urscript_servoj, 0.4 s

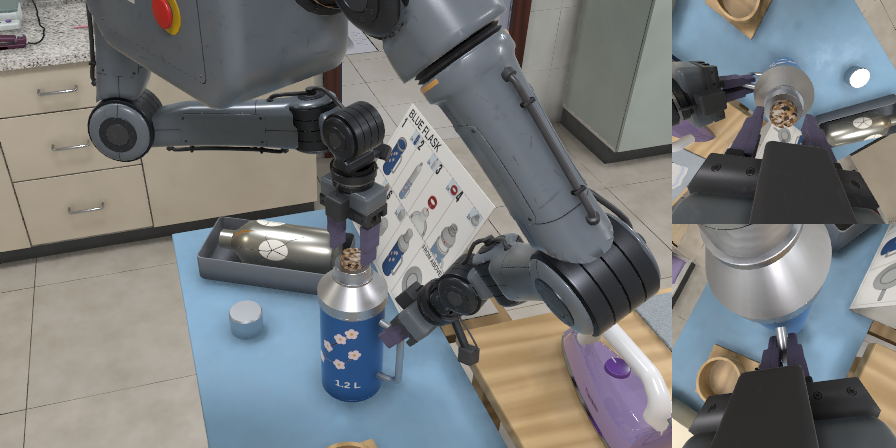R joints 12 44 -71 92 -36 -11 3, 204 -108 163, -11 57 -82, 98 18 -1, 13. L joints -14 4 -45 111 -42 -101 -88, 191 -25 302, 0 0 -100, -11 99 0, 54. Torso joints 780. Base. Camera -444 -719 1030, 53 61 -59, 75 -66 -1
servoj([0.2115, 0.7638, -1.2378, 1.5999, -0.6240, -0.1911, 0.0534]) # right
rq_move(220) # right
servoj([-0.2438, 0.0745, -0.7779, 1.9358, -0.7317, -1.7543, -1.5357]) # left
rq_move(108) # left
set_torso([0.780])
set_base([0.000, 0.000, 0.0000])

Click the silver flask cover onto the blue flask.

servoj([0.2121, 0.7642, -1.2387, 1.6003, -0.6249, -0.1907, 0.0507]) # right
rq_move(254) # right
servoj([-0.4033, 0.1130, -0.6468, 2.1380, -0.7407, -1.8060, -1.6663]) # left
rq_move(21) # left
set_base([0.000, 0.000, 0.0001])
